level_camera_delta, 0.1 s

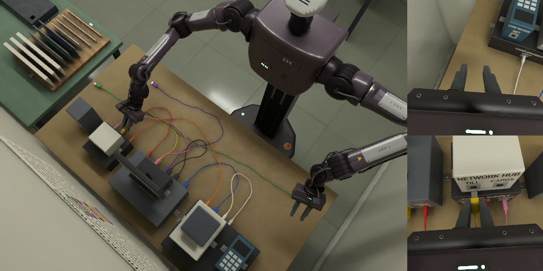R -374 1364 562, -41 77 -49, -77 -1 64, 15. L 336 1254 156, -28 76 -58, -91 -1 42, 29. Base. Camera 1475, -1 93 36, 100 1 0

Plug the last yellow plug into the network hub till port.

R497499496500500500485 L500500500500500500500 B500500500
